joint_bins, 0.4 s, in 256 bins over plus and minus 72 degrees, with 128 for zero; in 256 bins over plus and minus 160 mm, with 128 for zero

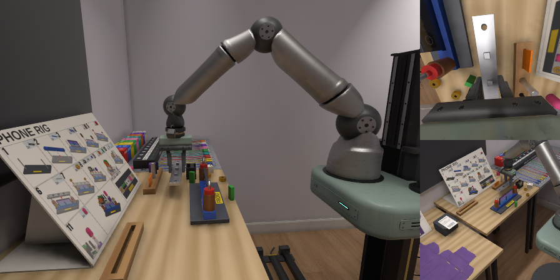R joints 14 42 -2 90 1 48 -106, 595 -152 861, 0 0 -100, 100 -1 0, 35. Torso joints 486. Base. Camera 548 654 1129, -9 -98 -20, -100 9 -1

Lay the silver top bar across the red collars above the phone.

120 110 129 143 127 131 136 1 128 128 128 128
